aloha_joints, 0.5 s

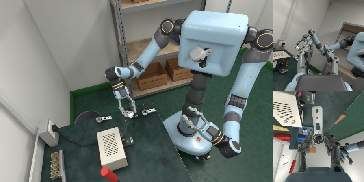R joints 28 29 102 62 -98 -41, 537 -266 248, 34 54 -77, -86 51 -2, 39. L joints 29 -2 75 113 -94 -53, 487 15 346, -17 -90 39, -88 32 35, 35. Torso joints 460. Camera 967 66 942, -60 -38 -70, -47 88 -8
[0.499, -0.043, 1.316, 1.964, -1.647, -0.921, 0.34, 0.497, 0.502, 1.777, 1.088, -1.714, -0.710, 0.38, 0.460]

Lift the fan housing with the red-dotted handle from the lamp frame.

[0.518, -0.053, 1.118, 1.991, -1.716, -0.839, 0.34, 0.485, 0.388, 1.867, 1.163, -1.739, -0.947, 0.28, 0.460]
